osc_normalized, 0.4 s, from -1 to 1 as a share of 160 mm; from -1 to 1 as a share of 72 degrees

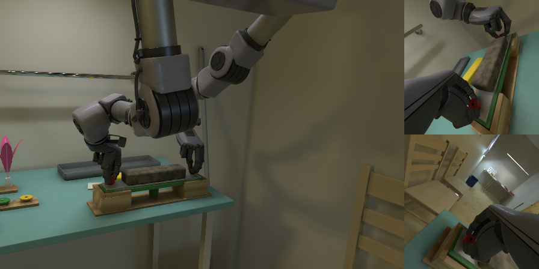R 415 -143 92, -7 5 -100, -100 0 7, 17, tips 15 31 124, 22 63 126, 5 62 125, -12 43 56, -28 40 51. L 414 140 92, 8 0 -100, -77 63 -7, 17, tips 15 -31 124, 22 -64 125, 5 -62 125, -12 -43 56, -28 -40 51. Base. Camera -504 426 431, 82 -53 -20, -53 -84 7

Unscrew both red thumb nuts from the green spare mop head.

[0.000, -0.002, 0.028, 0.000, 0.000, -0.035, 0.61, -0.019, -0.187, 0.074, 0.007, 0.116, 0.038, 0.000, 0.089, 0.038, 0.000, 0.000, 0.000, 0.000, 0.000, 0.000, 0.001, 0.000, 0.026, 0.000, 0.000, -0.035, 0.61, -0.034, 0.190, 0.075, 0.006, -0.107, 0.037, 0.000, -0.087, 0.038, 0.000, 0.000, 0.000, 0.000, 0.000, 0.000, 0.000, 0.000, 0.000]
